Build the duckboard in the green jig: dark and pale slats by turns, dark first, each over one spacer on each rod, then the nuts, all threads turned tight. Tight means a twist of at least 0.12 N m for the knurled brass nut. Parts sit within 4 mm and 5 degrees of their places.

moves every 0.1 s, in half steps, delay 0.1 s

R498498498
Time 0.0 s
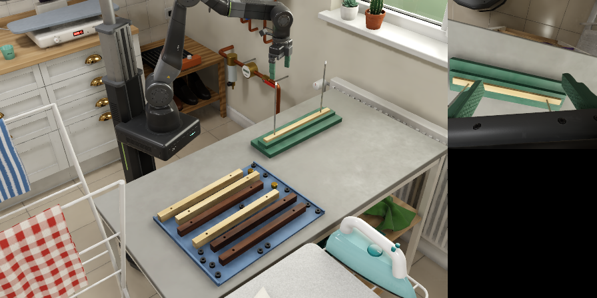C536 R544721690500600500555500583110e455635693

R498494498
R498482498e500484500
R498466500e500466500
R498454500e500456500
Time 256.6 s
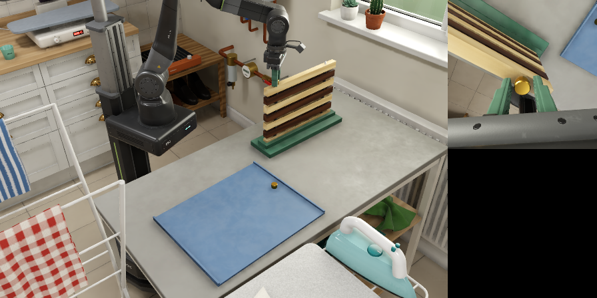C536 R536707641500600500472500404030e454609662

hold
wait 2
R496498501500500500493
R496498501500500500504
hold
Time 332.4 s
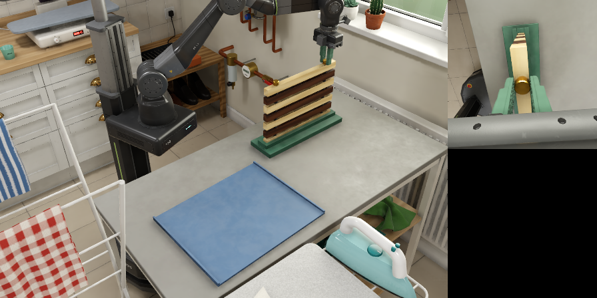C536 R588707681500600500551500414022e495638679

R496498501500518500500
hold
hold
hold
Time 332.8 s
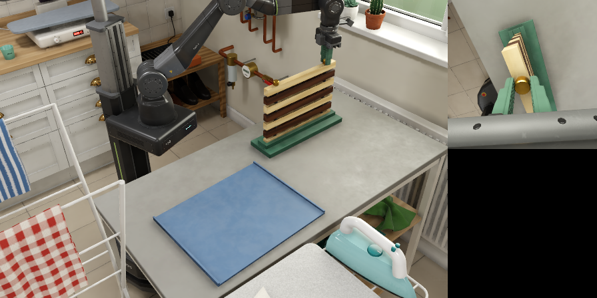C536 R588707681500600500541500409021e495638679

hold
R498498498500500498511
hold
hold
hold
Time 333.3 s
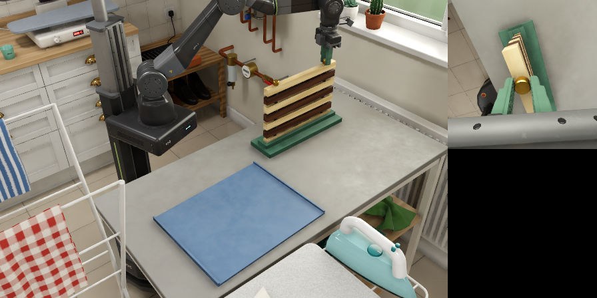C536 R588707681500600500541500409032e495638679

R496492501
R496482501
R496466501
R492444503
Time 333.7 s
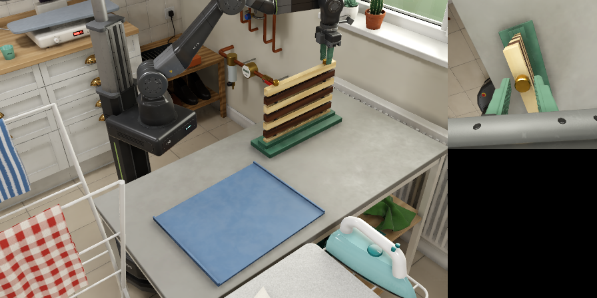C536 R588705681500600500541500409032e495638679

R486428511500500500513
R474424527
R468432538
R466448539
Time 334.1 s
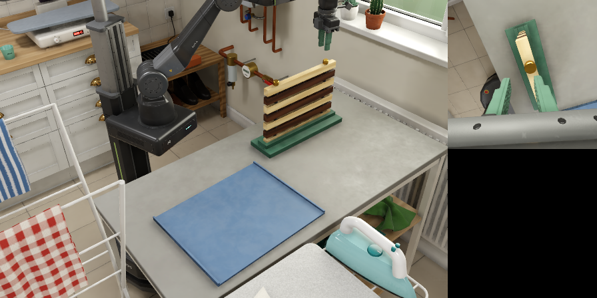C536 R584690685500600500541500409032e492635681

R471464532
R478478522
R486486513
R493494505
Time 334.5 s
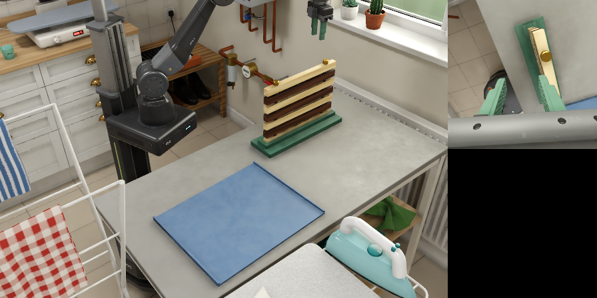C536 R579684691500600500541499409045e487631683

hold
hold
hold
R501502494500482500487
R506508487500462500500
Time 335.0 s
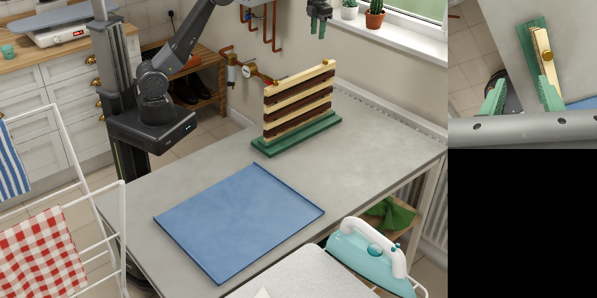C536 R579683692500600500543500409045e487631683

R507512484500448500500
R508510486502440500500
R506508487500436500500
R506508487500436500500
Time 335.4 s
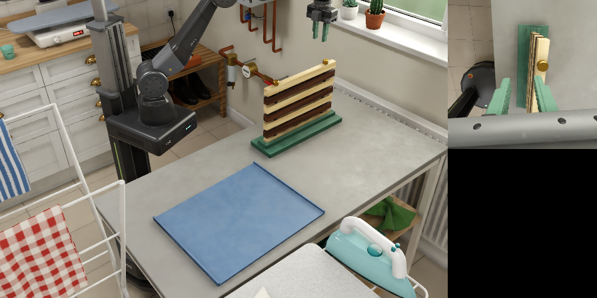C536 R582686689500600500575500434032e489632682

R506508489500436500500
R506508489500436500500
R504510489500436500500
R504508489500436500500
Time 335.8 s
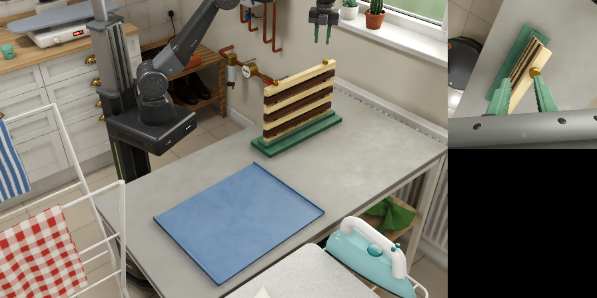C536 R583688686500600500597500476032e491634682

R504508489500434500500
R504508491500434500500
R503508491500436498500
R503510491500436498500
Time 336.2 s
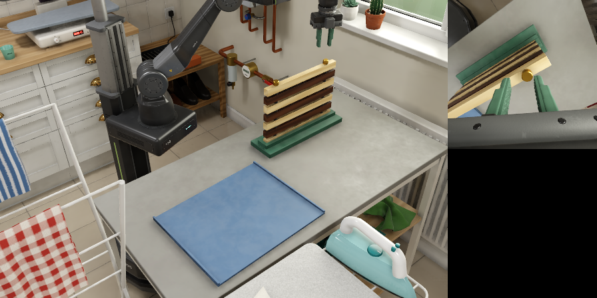C536 R585691684500600500597500525032e492636681

R503510491500434500500
R503512491500434500500
R503512491500436500500
R501512494500436500500
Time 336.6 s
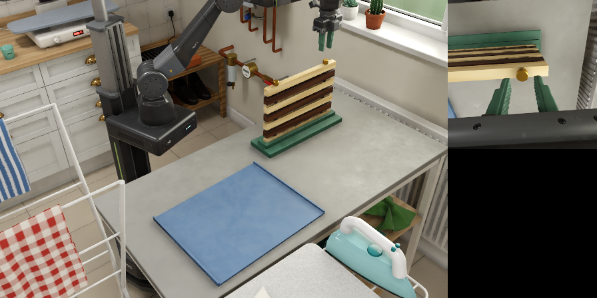C536 R586693683500600500574500567032e493636680

R501514494500436500500
R499514494500436500500
R499516494500436500500
R499518496500436500500
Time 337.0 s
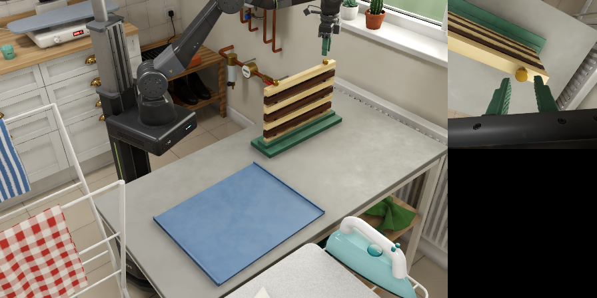C536 R587697681500600500534500594032e494637679

R500524498500442500500
R500528498500450500500
R498530498500470500500
R496530499500490500468
